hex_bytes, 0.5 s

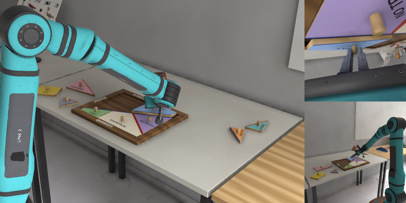R 19 732 1512, -18 58 79, -98 0 -22, 12. Base. Camera 776, 1 43 90, 100 -1 0

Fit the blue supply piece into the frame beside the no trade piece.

8627997F3800800800FFF800800800
